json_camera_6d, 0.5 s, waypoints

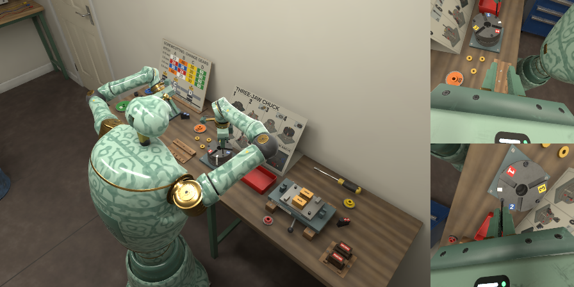R 34 3 1476, 3 71 70, -2 -70 71, 5. L -198 -146 1545, 53 83 13, -69 52 -49, 22. Base. Camera 1212, -3 -71 -71
{"right": {"position": [0.034, 0.003, 1.476], "rotation": [-0.999, 0.033, 0.006, -0.019, -0.703, 0.711], "gripper": 0.005}, "left": {"position": [-0.198, -0.146, 1.545], "rotation": [0.480, -0.171, -0.860, -0.695, 0.524, -0.492], "gripper": 0.022}, "base": [0.000, 0.000, 0.000]}

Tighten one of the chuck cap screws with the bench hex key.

{"right": {"position": [0.034, 0.002, 1.474], "rotation": [-0.485, 0.621, -0.616, -0.874, -0.324, 0.362], "gripper": 0.000}, "left": {"position": [-0.198, -0.146, 1.545], "rotation": [0.481, -0.171, -0.860, -0.695, 0.524, -0.492], "gripper": 0.022}, "base": [0.000, 0.000, 0.000]}
